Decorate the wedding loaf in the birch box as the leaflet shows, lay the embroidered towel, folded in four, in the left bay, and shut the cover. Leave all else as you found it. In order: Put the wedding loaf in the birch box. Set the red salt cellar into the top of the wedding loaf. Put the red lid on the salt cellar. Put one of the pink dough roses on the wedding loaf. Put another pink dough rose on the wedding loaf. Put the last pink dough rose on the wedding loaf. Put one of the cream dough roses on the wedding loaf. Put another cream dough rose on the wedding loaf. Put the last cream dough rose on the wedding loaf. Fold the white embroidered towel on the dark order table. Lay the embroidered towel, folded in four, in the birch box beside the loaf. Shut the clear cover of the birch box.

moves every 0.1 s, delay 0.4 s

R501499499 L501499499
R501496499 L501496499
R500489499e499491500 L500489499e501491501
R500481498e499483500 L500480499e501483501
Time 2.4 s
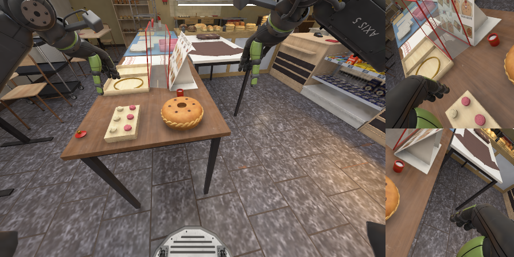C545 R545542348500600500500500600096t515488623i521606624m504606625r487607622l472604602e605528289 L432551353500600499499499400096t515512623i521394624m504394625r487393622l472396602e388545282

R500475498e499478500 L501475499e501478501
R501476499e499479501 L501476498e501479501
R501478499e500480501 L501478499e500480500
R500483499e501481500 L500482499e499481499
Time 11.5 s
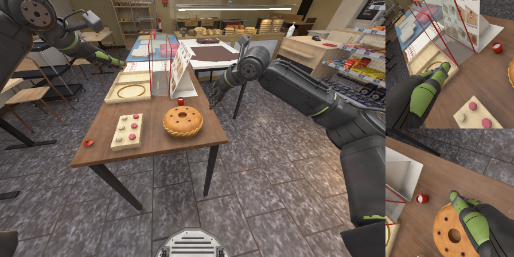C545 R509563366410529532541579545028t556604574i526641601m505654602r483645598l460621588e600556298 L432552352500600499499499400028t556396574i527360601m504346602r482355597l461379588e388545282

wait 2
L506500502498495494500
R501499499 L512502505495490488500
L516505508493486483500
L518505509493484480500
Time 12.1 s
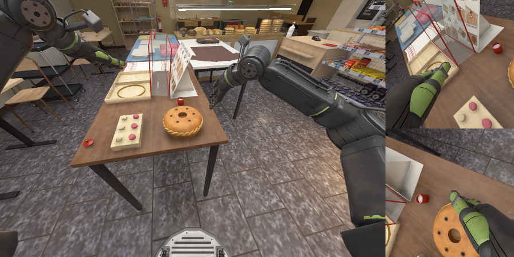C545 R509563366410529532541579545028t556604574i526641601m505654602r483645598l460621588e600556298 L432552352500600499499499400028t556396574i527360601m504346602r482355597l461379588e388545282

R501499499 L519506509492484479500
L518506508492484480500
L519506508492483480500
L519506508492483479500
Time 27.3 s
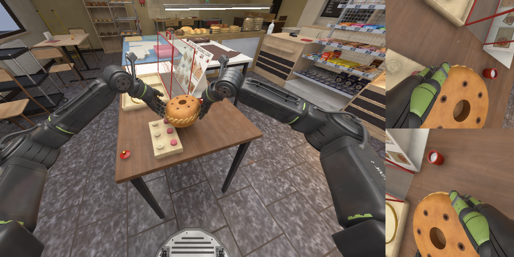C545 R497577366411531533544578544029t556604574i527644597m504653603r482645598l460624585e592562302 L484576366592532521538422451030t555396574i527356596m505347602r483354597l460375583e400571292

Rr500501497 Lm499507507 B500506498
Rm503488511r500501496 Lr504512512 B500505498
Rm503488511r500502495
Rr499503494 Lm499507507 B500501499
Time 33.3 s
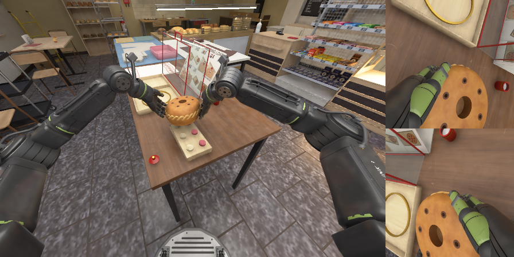C545 R497577366411531533543578545030t556604574i527644597m504653602r482645597l460624585e592562302 L485576366593532521538421451030t555396574i527356596m504346602r482355597l460375583e400571292

Lr504512511 B500505499
B500504499
Ri497495505
Ri497494505 Lr505511510
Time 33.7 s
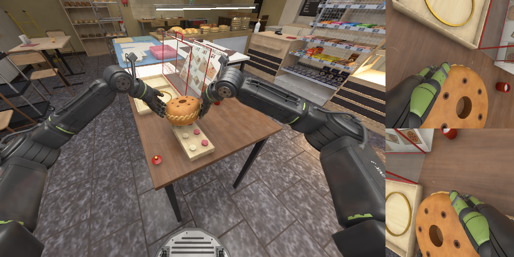C545 R497577366411531533543578545030t556604574i527644597m504653602r482645597l460624585e592562302 L485577366593532521538421451029t555396574i527356596m504347602r482355598l460375583e400571292

Ri497495505
Ri497497503 B500501499
Ri497497503 B500503499
Lm501506506 B500504499
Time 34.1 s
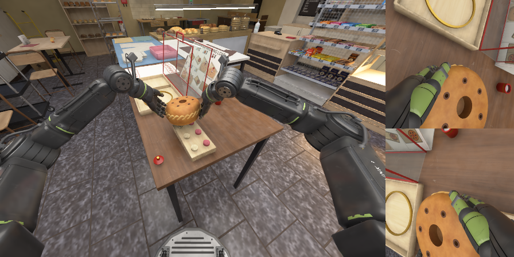C545 R497577366411531533544578545030t556604574i527644597m504653602r482645597l460624585e593562302 L485577366593532521538421451029t555396574i527356596m504347602r482356598l460375583e400571292

B500504499
Ri497496504 Lr505510510 B500505498
B500505498
Ri497496505 B500506498
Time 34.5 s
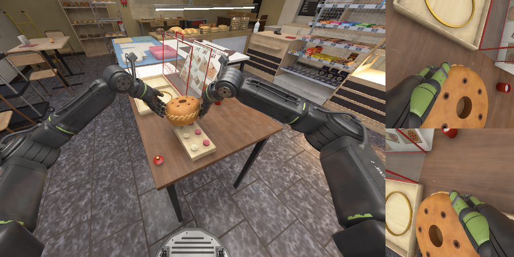C545 R497577366411531533543578545029t556604574i527643597m504653602r482645597l460624585e592562302 L484576366592532521538421451029t555396574i527356596m504347602r482356598l460375583e400571292

Ri497495505 Lm500506506 B500507498
Ri497496505 B500508497
Ri497497504 B500509497
Ri497496504m504488512 Lm500506507 B500509497
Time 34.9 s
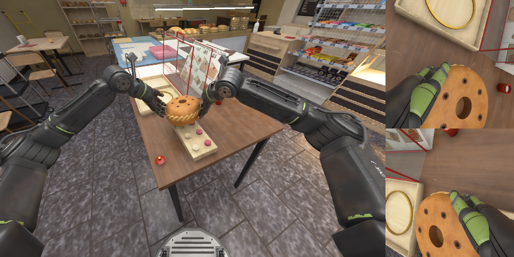C545 R497577366411531533543578544029t556604574i527643597m504653602r482645597l460624585e592562302 L485576366593532521538421451029t555396574i527356596m505347602r482355597l460375583e400571292

Ri497496504 B500510497
B500511496
Ri497497504 B501512496
B501512496
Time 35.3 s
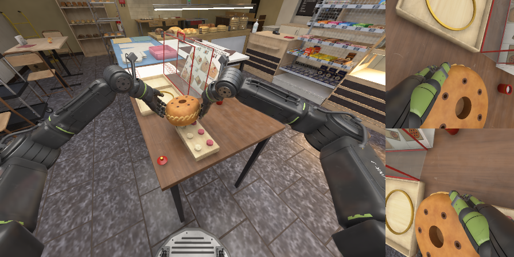C545 R497577366411531533543578545029t556604574i527643597m504653602r482645597l460624585e592562302 L485576366593532521538421451030t555396574i527356596m504347601r482355597l460375583e400571292

Lr504512511 B500512496
Ri497497503m504487513 B500513495
Ri497498502 B500514495
Lm501507507 B500514495
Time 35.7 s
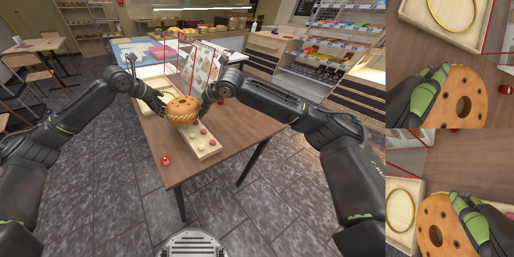C545 R497576366411531533543578545030t556604574i527643597m504654602r482645597l460624585e592562302 L485576366593532521538421451030t555396574i527356596m504346602r482355597l460375583e400571292

Ri497496504 B500515495
Rm503488512 B500515495
Lr504512511 B500516495
B500516495
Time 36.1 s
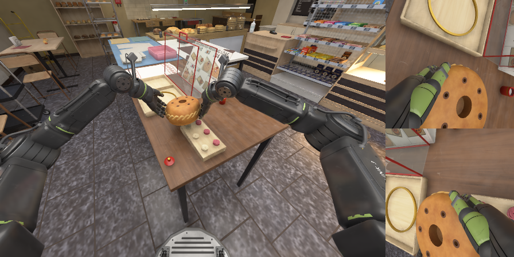C545 R497577366411531533543578545030t556604574i527644596m505654602r482645597l460624585e592562302 L485576366593532521538421451030t555396574i527356596m504346602r482355597l460375583e400571292

B500516494
B500517494
Ri498496504 Lr504512511 B501517494
B501517495
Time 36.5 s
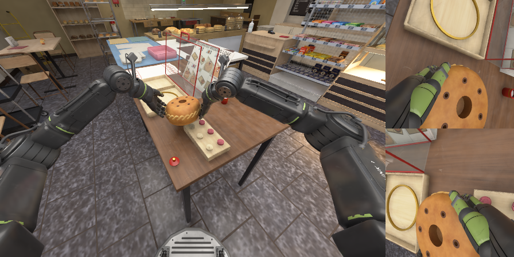C545 R497577366411531533543578545030t556604574i526643597m505654602r482645597l460624585e592562302 L485577366593532521538421451029t555396574i527356596m504347602r482356598l460375583e400571292

Lr504512512 B500517494
B500518494
Ri498496505 Lr504511512 B500518494
Rm502488511 Lr504511511 B500518494
